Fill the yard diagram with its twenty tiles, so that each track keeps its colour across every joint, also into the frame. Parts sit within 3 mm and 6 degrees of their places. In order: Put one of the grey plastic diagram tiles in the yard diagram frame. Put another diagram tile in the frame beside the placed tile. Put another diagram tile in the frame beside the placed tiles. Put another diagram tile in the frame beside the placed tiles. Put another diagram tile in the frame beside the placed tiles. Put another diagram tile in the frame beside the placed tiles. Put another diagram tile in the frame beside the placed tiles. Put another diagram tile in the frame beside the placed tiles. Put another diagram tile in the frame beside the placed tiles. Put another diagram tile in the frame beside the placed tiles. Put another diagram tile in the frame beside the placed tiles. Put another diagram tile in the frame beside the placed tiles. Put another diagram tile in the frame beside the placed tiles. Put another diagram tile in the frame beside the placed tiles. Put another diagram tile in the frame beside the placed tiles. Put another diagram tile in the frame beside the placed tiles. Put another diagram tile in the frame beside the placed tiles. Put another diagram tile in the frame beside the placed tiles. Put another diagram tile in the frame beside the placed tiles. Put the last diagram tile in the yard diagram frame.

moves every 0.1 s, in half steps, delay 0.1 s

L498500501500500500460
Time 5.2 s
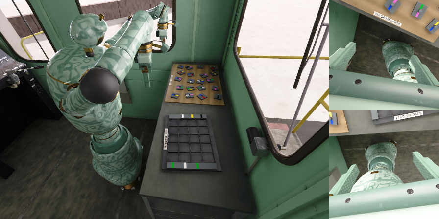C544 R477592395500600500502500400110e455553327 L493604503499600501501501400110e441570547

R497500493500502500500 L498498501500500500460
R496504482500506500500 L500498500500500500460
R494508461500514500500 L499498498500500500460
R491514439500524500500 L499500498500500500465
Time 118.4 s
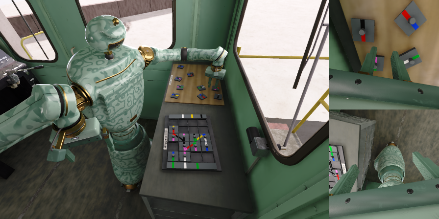C544 R438605309500600501404500471110e372577295 L572651456499600500414500551030e528616508

L536516543500512500500e495518498
L518518521502506499500
L506512508
L501504502
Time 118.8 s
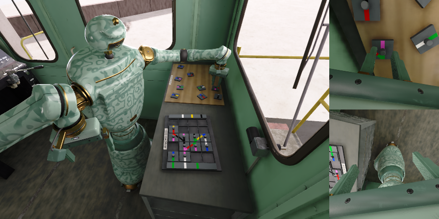C544 R438605309500600500404500471110e372577295 L579654464499600500418500557030e526618509

hold
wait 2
L500500500
L503504503
L504510505
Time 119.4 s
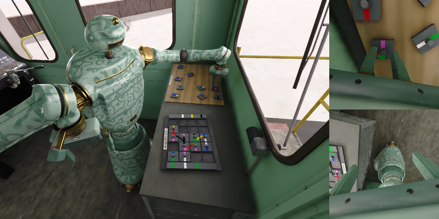C544 R438605309500600500404500471110e372577295 L580654464500600500418500557030e526619509

L504516505
L502518504
L499516503
L500512500
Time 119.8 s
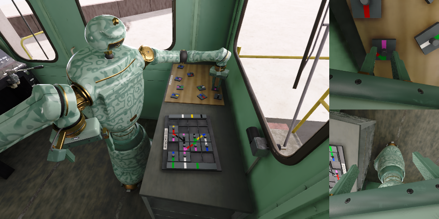C544 R438605309500600500404500471110e372577295 L580658465500600500418500557030e526620508

hold
hold
hold
L498498501500500500470
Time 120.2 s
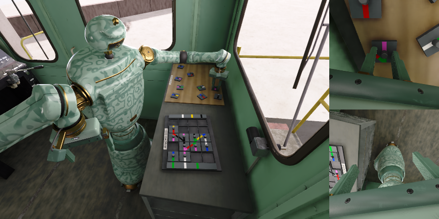C544 R438605309500600500404500471110e372577295 L581659465500600500418500557030e526621508

hold
hold
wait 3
L498488501
L497474497
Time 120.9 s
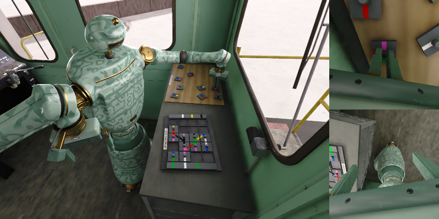C544 R438605309500600500404500471110e372577295 L580659465500600500418500557011e526621508

L486456482
L472446460500498500500
L455458437500496500500
L443476420498492501500
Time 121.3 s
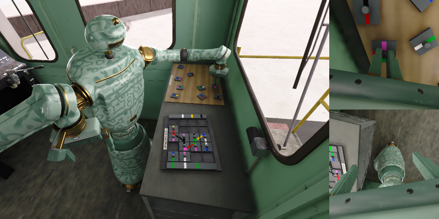C544 R438605309500600500404500471110e372577295 L577651461500600500417500556011e527617508

L437490412498490501500
L436496408498492501500
L434498409499492503500e523508453
L434498409501492502500
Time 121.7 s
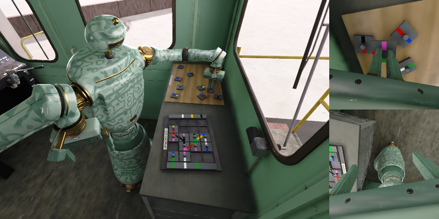C544 R438605309500600500404500471110e372577295 L567648445501600500415501552011e531615503

L436498408500492500500
L436498408498490501500
L434500409498490501500
L435500411500492500500e519502424
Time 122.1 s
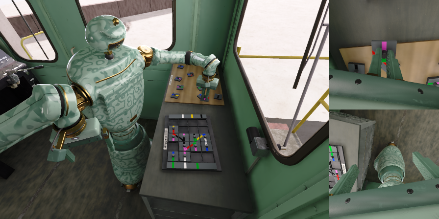C544 R438605309500600500404500471110e372577295 L551648423500600500411500546011e536615490

L436498410500492500500e516502417
L436498410498490501500
L435498411498490501500
L435498411498492501500
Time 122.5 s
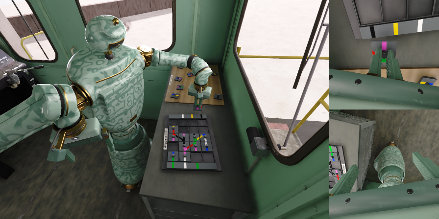C544 R438605309500600500404500471110e372577295 L539648406501600500409500540011e540615473

L435500411498492501500e495496404
L437502412498492501500e487502405
L443510420500492500500e482506414
L451520432500492500500e479512428
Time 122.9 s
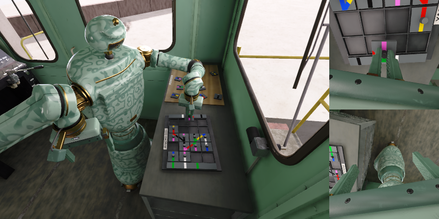C544 R438605309500600500404500471110e372577295 L524649385500600500406500533011e539613453

L469526459498492501500
L487524481
L498514496
hold
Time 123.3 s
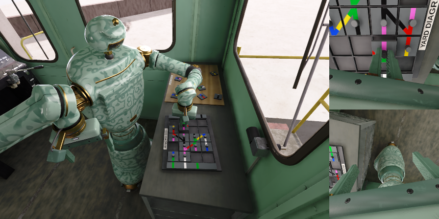C544 R438605309500600500404500471110e372577295 L517653375500600500404500529011e536616442

hold
hold
L500508500
L500514500500498500500
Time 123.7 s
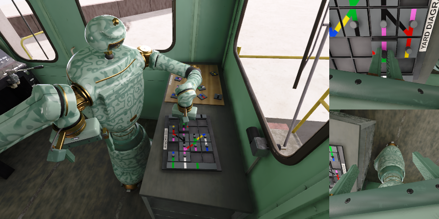C544 R438605309500600500404500471110e372577295 L517654375500600500404500529011e535617442

L500516500
L500516500
L498514501
L500512500
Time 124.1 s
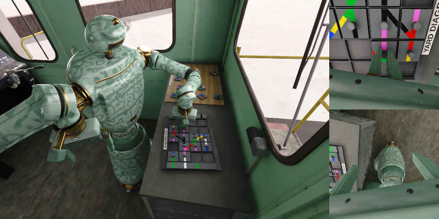C544 R438605309500600500404500471110e372577295 L517658375500600500404500528011e535619443

hold
hold
L500500500
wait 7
L500500500500500500519
hold
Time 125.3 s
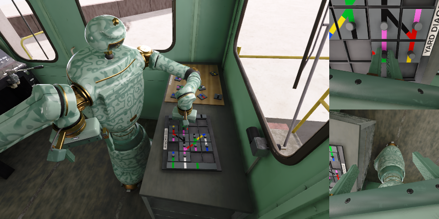C544 R438605309500600500404500471110e372577295 L517659375500600500404500528011e534620443

hold
L498498501
hold
L498492501
L500482500
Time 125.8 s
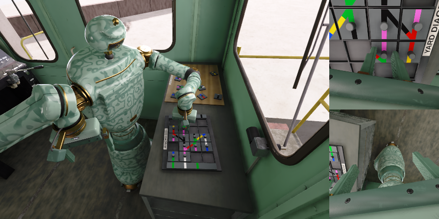C544 R438605309500600500404500471110e372577295 L517659375500600500404500528030e534620443

L504470520
L508460549
L514464577500502500500
L519480599e520488594
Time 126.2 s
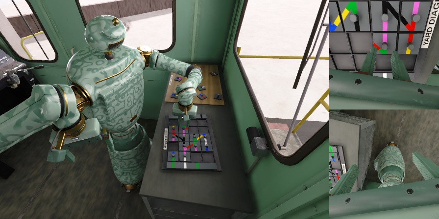C544 R438605309500600501404500471110e372577295 L518653379500600500404500528030e537615447

L520492611500504500500e513500610
L520498616e506502618
L520500616e496500620
L522500615502504499500
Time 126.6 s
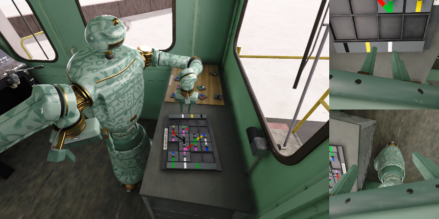C544 R438605309500600501404500471110e372577295 L522650401501600499405501530030e540614469

L520500616
L520502616503504501500
L520502616
L523500617501504502500
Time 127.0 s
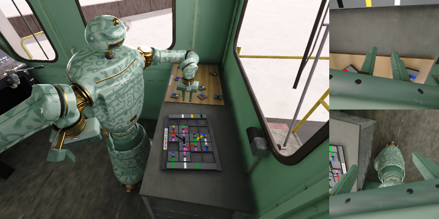C544 R438605309500600501404500471110e372577295 L526650422501600499405501532030e535612495

L523500617500504500500
L522500615
L520500616502502499500
L522498615502504499500
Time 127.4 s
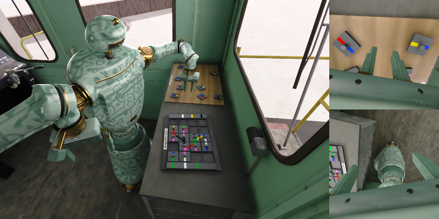C544 R438605309500600501404500471110e372577295 L531651450500600499406501534030e520603521

L522498615
L522498615502504499500
L522500615
L521500613500504500500
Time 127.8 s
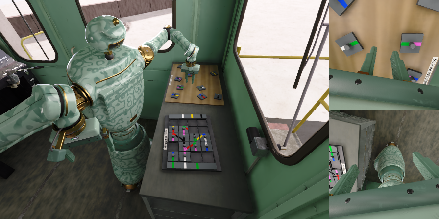C544 R438605309500600501404500471110e372577295 L536651474500600500407500537030e499585536

L521498613500504500500e427476523
L519498614502504499500
L519504608502504499500
L517510598502504499500
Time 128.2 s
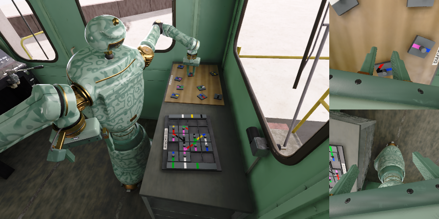C544 R438605309500600500404500471110e372577295 L540650498500600499408500539030e484579540

L514514572502504499500
L509518544
L504514520
hold
